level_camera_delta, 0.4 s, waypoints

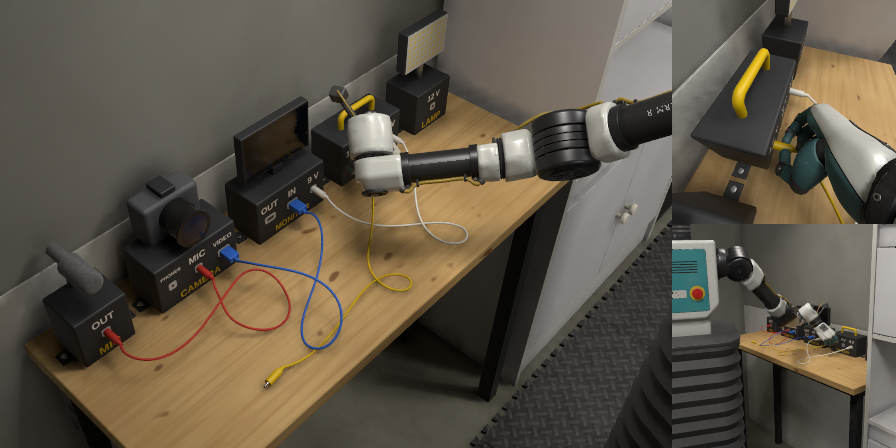R 51 977 1175, -41 87 26, 72 14 67, 0, tips 15 36 105, 18 57 108, 6 45 63, -10 43 56, -22 42 51. Base. Camera 1018, 1 69 72, 100 -1 0

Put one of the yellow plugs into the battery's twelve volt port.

R503500497500500500500t504516491i504483489m500499500r500499500l501500500 B500500500
